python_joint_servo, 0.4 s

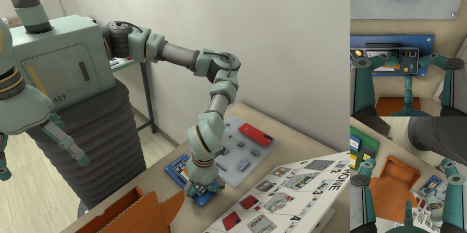R joints 151 27 -126 131 -66 71 145, 312 -120 299, 0 0 -100, 0 100 0, 142, tips 0 -82 147, 71 41 147, -71 41 147. L joints 77 36 -92 101 -133 99 65, 485 170 14, 0 0 -100, 87 49 0, 46, tips 0 32 132, 27 -15 133, -26 -15 133. Torso joints 399. Base. Camera 684 -86 608, -57 48 -66, 67 75 -4
right.servo_j([2.629, 0.463, -2.197, 2.293, -1.148, 1.239, 2.536])
right.gripper.move(0.142)
right.move_thumb(0.000, -0.082, 0.147)
right.move_index(0.071, 0.041, 0.147)
right.move_middle(-0.071, 0.041, 0.147)
left.servo_j([1.338, 0.633, -1.610, 1.767, -2.319, 1.725, 1.140])
left.gripper.move(0.046)
left.move_thumb(0.000, 0.032, 0.132)
left.move_index(0.027, -0.015, 0.133)
left.move_middle(-0.026, -0.015, 0.133)
torso.move(0.399)
base.move(0.000, 0.000, 0.000)

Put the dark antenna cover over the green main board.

left.servo_j([1.383, 0.626, -1.621, 1.788, -2.318, 1.772, 1.145])
left.gripper.move(0.071)
left.move_thumb(0.000, 0.043, 0.147)
left.move_index(0.039, -0.023, 0.147)
left.move_middle(-0.038, -0.022, 0.147)
